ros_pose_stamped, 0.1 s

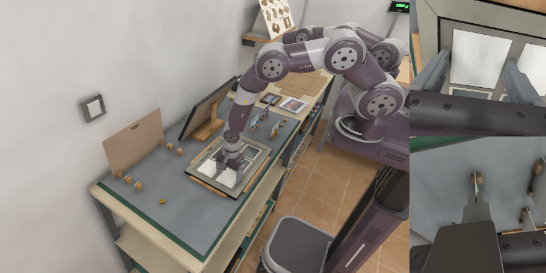R 584 -247 77, 1 29 -96, -100 1 0, 1. L 411 307 35, 0 0 -100, 100 -1 0, 80. Base. Camera 120 913 758, 44 -65 -62, -83 -56 0
right_pose: {position: {x: 0.5836, y: -0.2467, z: 0.0772}, orientation: {x: -0.694, y: 0.705, z: 0.102, w: 0.105}}
right_gripper: {position: 0.0006}
left_pose: {position: {x: 0.4110, y: 0.3068, z: 0.0351}, orientation: {x: 0.712, y: 0.702, z: -0.002, w: 0.001}}
left_gripper: {position: 0.0804}
base: {forward: 0.0000, left: 0.0000, turn_left: 0.000}

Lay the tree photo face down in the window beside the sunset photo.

right_pose: {position: {x: 0.5849, y: -0.2467, z: 0.0821}, orientation: {x: -0.695, y: 0.704, z: 0.101, w: 0.106}}
right_gripper: {position: 0.0000}
left_pose: {position: {x: 0.4112, y: 0.3062, z: 0.0381}, orientation: {x: 0.712, y: 0.702, z: -0.002, w: 0.001}}
base: {forward: 0.0001, left: -0.0002, turn_left: 0.000}
